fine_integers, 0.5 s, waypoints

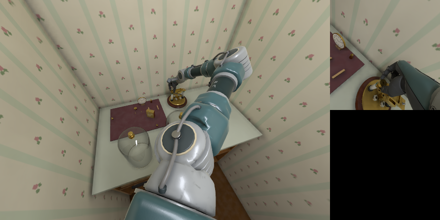R 227 -761 141, 2 -1 -100, 71 -70 2, 6, tips 7 32 126, 23 60 125, 7 45 69, -10 42 61, -21 40 56. Base. Head -73 49. Camera 73 -81 698, 20 -63 -75, -95 -30 0
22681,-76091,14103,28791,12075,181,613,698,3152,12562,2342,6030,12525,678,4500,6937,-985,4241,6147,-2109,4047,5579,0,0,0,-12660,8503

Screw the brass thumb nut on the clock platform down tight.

22588,-76076,13962,28868,12075,-25,0,1790,4054,12124,1658,5449,12206,678,4496,6854,-989,4237,6138,-2111,4052,5549,-8,-31,-4,-12592,8489
